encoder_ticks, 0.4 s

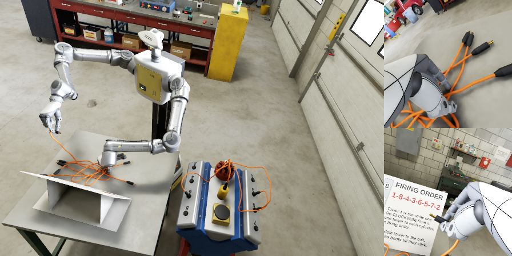R joints 89 58 -90 105 39 -35 94, 764 -73 312, 24 38 -89, 93 17 32, 0, tips 17 41 133, 17 61 134, 7 49 68, -11 47 60. L joints 55 40 -57 85 100 -71 -63, 629 118 17, 0 0 -100, 30 95 0, 15, tips 15 -28 134, 16 -73 135, 7 -47 80, -11 -44 72. Torso joints 775. Base. Camera 1156 896 1200, -67 -33 -66, -55 83 14
3057,2707,1023,3240,2487,1652,3114,0,17,41,133,17,61,134,7,49,68,-11,47,60,2676,2507,1401,3018,3181,1244,1327,15,15,-28,134,16,-73,135,7,-47,80,-11,-44,72,775,0,0,2048

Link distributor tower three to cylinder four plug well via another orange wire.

3058,2707,1022,3240,2488,1651,3113,0,21,72,118,24,30,118,7,49,68,-11,47,60,2675,2508,1401,3019,3180,1246,1327,10,15,-32,134,16,-69,135,7,-47,80,-11,-44,72,775,0,0,2048
